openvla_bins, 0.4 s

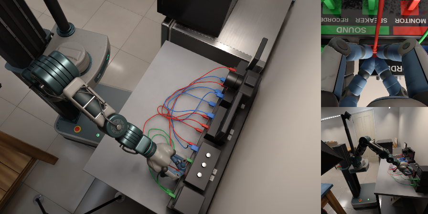R 77 241 883, 69 56 45, 72 -61 -34, 6, tips 0 -16 155, 16 0 155, 0 8 152, -8 0 152. Base. Camera 1035, 2 -38 -93

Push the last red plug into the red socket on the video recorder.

137 132 126 127 130 127 0 128 129 126 129 130 130 128 128 128 128 128 128 128 128 128
